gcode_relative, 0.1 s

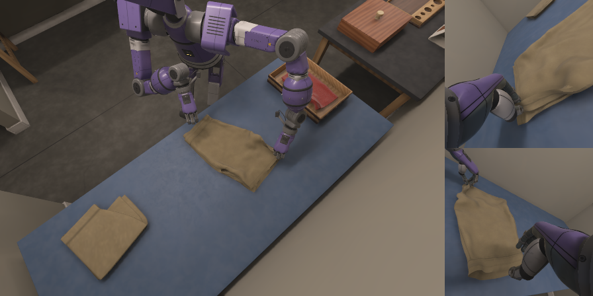R 344 119 123, 3 2 -100, 86 50 4, 44, tips 15 17 124, 21 76 125, 4 76 125, -13 77 122. L 391 565 32, 7 12 -99, -97 25 -3, 0, tips 15 -46 121, 19 -57 125, 4 -54 124, -13 -51 122. Base. Camera 842 431 1059, -36 -13 -92, -27 96 -3

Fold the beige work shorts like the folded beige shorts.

T1 G91 G1 X0.0 Y0.0 Z0.0 A0.0 B0.0 C0.0 S44.1
T2 G91 G1 X-1.3 Y3.0 Z1.1
